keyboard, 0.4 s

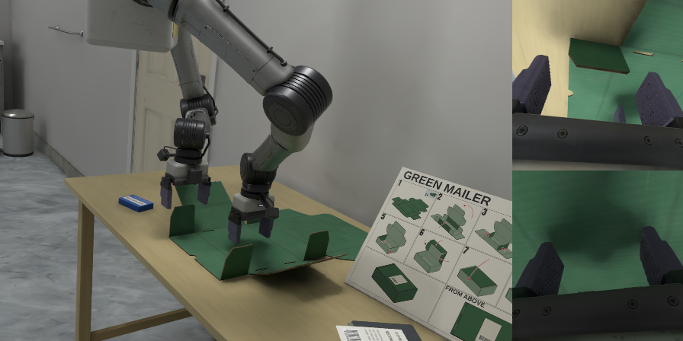R 42 502 1201, 0 100 0, -81 0 -59, 85. L -131 446 1239, 0 100 0, 81 0 59, 94. Base. Camera 542, 3 27 96, 99 -11 0

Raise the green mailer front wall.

R> f16 w1 L> f1
